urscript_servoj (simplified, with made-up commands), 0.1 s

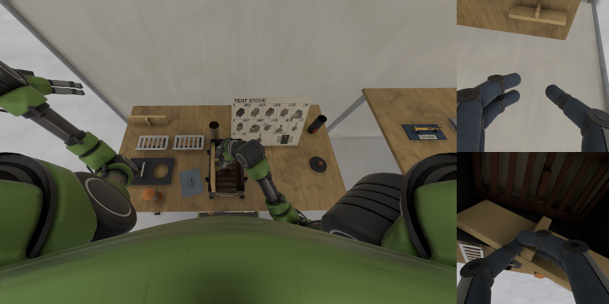R joints -36 -13 137 6 -75 -157, 339 42 216, -7 38 -92, -93 -37 -8, 0, tips 0 -15 147, 12 -8 138, -12 11 144. L joints 46 34 119 0 -104 -121, 529 574 450, 65 -13 -75, 5 99 -13, 30, tips 0 24 145, 12 -23 147, -12 -23 147. Torso joints 537. Base. Head 0 66. Camera 92 2 870, 41 0 -91, 0 -100 0
right: servoj([-0.6329, -0.2282, 2.3973, 0.1035, -1.3152, -2.7402])
right: rq_move(255)
right: set_thumb([0.000, -0.015, 0.147])
right: set_index([0.012, -0.008, 0.138])
right: set_middle([-0.012, 0.011, 0.144])
left: servoj([0.8032, 0.5955, 2.0757, 0.0045, -1.8155, -2.1123])
left: rq_move(195)
left: set_thumb([0.000, 0.024, 0.145])
left: set_index([0.012, -0.023, 0.147])
left: set_middle([-0.012, -0.023, 0.147])
set_torso([0.537])
set_base([0.000, 0.000, 0.0000])
set_head([0.0008, 1.1489])

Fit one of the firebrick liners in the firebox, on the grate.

right: servoj([-0.6515, -0.2659, 2.3297, 0.0896, -1.2042, -2.7402])
right: set_thumb([0.000, 0.013, 0.132])
right: set_index([0.012, -0.011, 0.136])
right: set_middle([-0.012, -0.019, 0.127])
left: servoj([0.8034, 0.5959, 2.0726, 0.0047, -1.8137, -2.1123])
left: rq_move(194)
left: set_index([0.012, -0.024, 0.147])
left: set_middle([-0.012, -0.024, 0.147])
set_base([0.000, 0.000, -0.0001])
